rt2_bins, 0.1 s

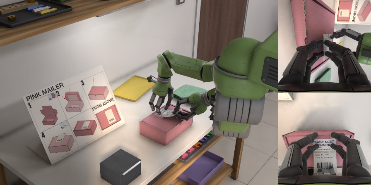R 711 -135 88, 12 2 -99, 18 -98 0, 33, tips 19 -25 147, 18 25 146, -18 25 147, -18 -25 147. L 615 -155 104, 72 35 -60, 60 11 79, 0, tips 18 6 146, 18 -9 146, -18 -7 146, -18 8 146. Base. Camera -371 887 993, 67 -56 -48, -64 -77 0

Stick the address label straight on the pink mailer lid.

0 128 128 128 128 128 128 188 128 128 128 128 128 128 128 128 128 128 128 128 128 128 128 128 128 128 246 128 129 128 128 127 128 128 126 128 128 129 128 128 128 128
